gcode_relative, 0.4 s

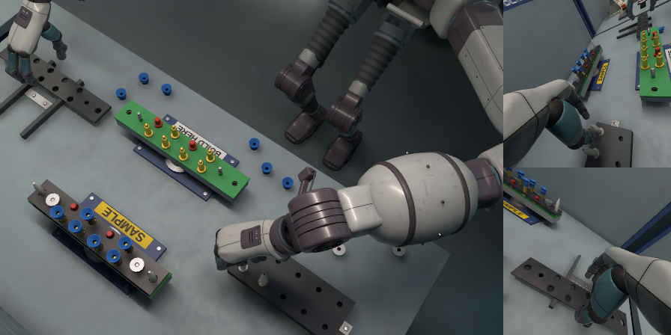R 790 -416 79, 0 0 -100, 100 5 0, 71, tips 22 12 154, 30 104 155, 6 104 155. L 864 249 104, 1 1 -100, -69 72 0, 13, tips 22 -35 153, 23 -81 155, 9 -55 92. Base. Camera 1088 428 1058, -36 -27 -89, -63 78 2

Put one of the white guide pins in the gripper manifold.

T2 G91 G1 X-1.9 Y-2.1 Z-32.4 A0.4 B0.3 C0.5 S11.5
T2 M100 (index) 0.1 1.8 0.0
